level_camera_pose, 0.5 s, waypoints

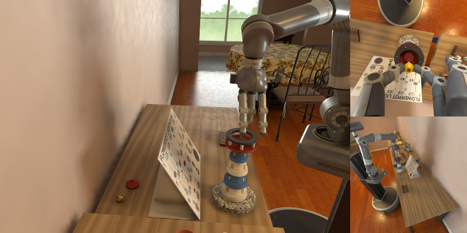R 245 387 808, 0 100 0, 1 0 -100, 19, tips 0 -22 176, 30 100 175, 0 20 178, -30 94 176. Base. Camera 759, 0 43 90, 100 -1 0
R561597452500600500501500400019t500500500i500500500m500500500r500500500 B500500500

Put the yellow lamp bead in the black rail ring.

R561599452499600499501499400004t500509497i500501500m500486495
